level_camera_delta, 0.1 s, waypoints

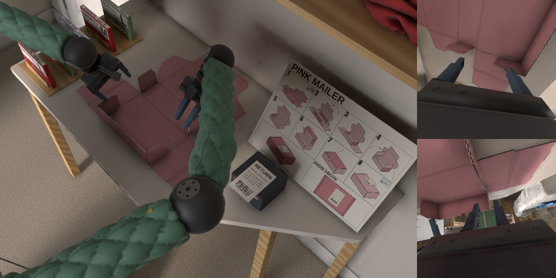R -80 1077 807, -51 71 -48, 68 0 -73, 30. L -295 1077 941, 27 93 25, -68 36 -64, 95. Base. Camera 1185, 0 82 57, 100 0 0

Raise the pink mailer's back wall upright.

R544515539497500503500 L500504500501500499501 B500500500
